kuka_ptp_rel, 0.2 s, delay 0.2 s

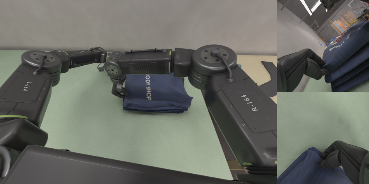R joints 91 -7 -103 78 94 -75 -9, 415 117 879, 5 -57 -82, -6 82 -58, 3, tips 12 29 106, 18 44 106, 5 44 106, -10 40 103, -23 40 92. L joints 84 33 -119 50 12 62 67, 616 139 881, 8 -57 -81, -12 80 -58, 3, tips 13 -30 104, 18 -46 106, 5 -46 107, -10 -38 103, -23 -40 92. Torso joints 684. Base. Head 9 54. Camera 126 12 1344, 57 9 -81, 15 -99 0

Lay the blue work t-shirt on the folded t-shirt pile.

R: PTP_REL {A1 0.00, A2 -0.06, A3 0.02, A4 -0.08, A5 0.02, A6 -0.03, A7 -0.02}
R: GRIP(0.0)
L: PTP_REL {A1 0.07, A2 0.09, A3 -0.01, A4 0.14, A5 -0.02, A6 -0.04, A7 0.03}
L: GRIP(0.0)
